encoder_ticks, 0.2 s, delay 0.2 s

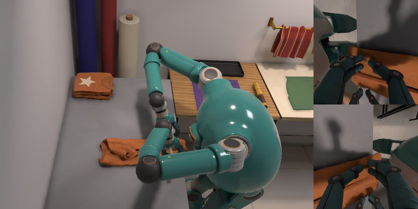R joints 105 66 -88 138 107 -68 -92, 240 -118 40, -41 10 -91, -91 -3 40, 8, tips 0 -13 145, 12 12 147, -12 12 147. L joints 110 45 -87 131 -79 64 106, 239 10 41, -33 -14 -93, 94 0 -34, 9, tips 0 14 146, 12 -12 146, -12 -12 146. Torso joints 407. Base. Camera 484 1099 1290, -9 -76 -65, -100 5 9
3238,2799,1046,3619,3262,1272,1001,8,0,-13,145,12,12,147,-12,12,147,3302,2565,1054,3544,1149,2774,3256,9,0,14,146,12,-12,146,-12,-12,146,407,0,0,2048

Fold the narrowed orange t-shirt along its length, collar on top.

3274,2825,1088,3587,3316,1235,964,47,0,-32,145,12,31,147,-12,31,147,3329,2609,1092,3525,1203,2807,3207,47,0,32,146,12,-31,146,-12,-31,147,407,0,0,2048
